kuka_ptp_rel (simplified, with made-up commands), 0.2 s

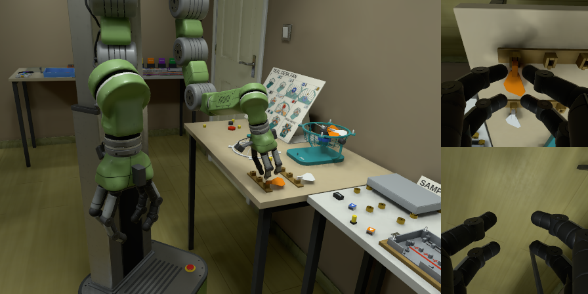R joints 50 -6 53 69 115 154 -5, 351 -520 153, 0 0 -100, 34 94 1, 35, tips 19 -26 146, 18 25 147, -18 25 147, -18 -25 146. L joints -33 6 11 90 115 130 117, 472 28 65, 21 22 -95, -71 71 1, 14, tips 18 15 147, 18 -15 146, -18 -15 146, -18 15 146. Torso joints 759. Base. Camera 699 -940 516, -36 86 -36, 92 40 5

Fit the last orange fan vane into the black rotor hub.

R: PTP_REL {A1 0.02, A2 0.04, A3 -0.17, A4 0.09, A5 0.10, A6 -0.11, A7 0.08}
L: PTP_REL {A1 1.64, A2 1.11, A3 -2.17, A4 -1.83, A5 3.38, A6 -5.00, A7 2.97}
L: GRIP(13.3)
L: SET_thumb({thumb_x 0.0, thumb_y 2.8, thumb_z 2.0})
L: SET_index({index_x 0.0, index_y -2.8, index_z 2.0})
L: SET_middle({middle_x 0.0, middle_y -3.9, middle_z 2.0})
L: SET_ring({ring_x 0.0, ring_y 3.8, ring_z 2.0})
